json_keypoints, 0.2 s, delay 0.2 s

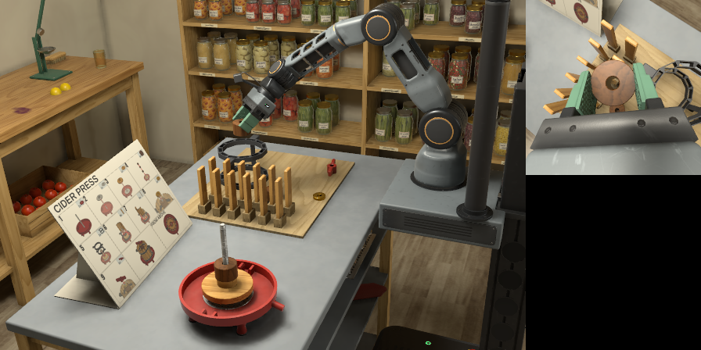R 629 83 271, 52 51 -69, 71 -71 1, 50. Base. Camera -196 1665 971, 39 -81 -44, -91 -41 -5
{"arm": {"points": [567.3, 22.1, 354.0, 604.8, 107.5, 270.9, 653.8, 58.2, 271.4]}, "base": [0.0, 0.0, 0.000]}

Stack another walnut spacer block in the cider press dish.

{"arm": {"points": [535.3, 127.3, 368.8, 551.8, 218.3, 285.9, 606.6, 185.9, 285.7]}}
